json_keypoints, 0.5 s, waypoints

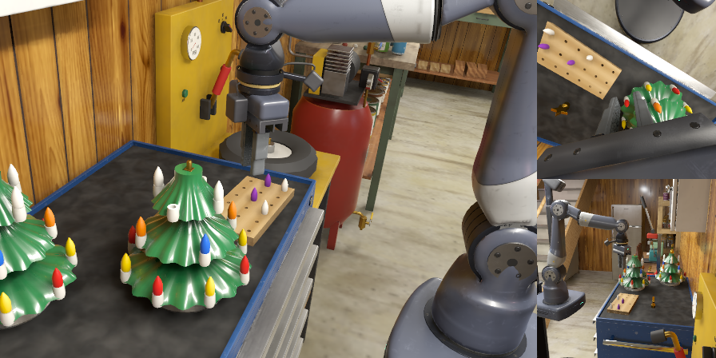R 443 114 173, 0 0 -100, -84 54 0, 24. Base. Camera 89 762 529, 40 -79 -46, -87 -49 9
{"arm": {"points": [444.1, 114.0, 292.6, 462.0, 102.3, 172.5, 425.0, 125.9, 172.7]}, "base": [0.0, 0.0, 0.000]}

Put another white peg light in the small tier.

{"arm": {"points": [463.5, 22.8, 210.1, 485.5, 22.2, 90.1, 441.6, 22.7, 90.1]}, "base": [-0.1, -0.3, 0.000]}
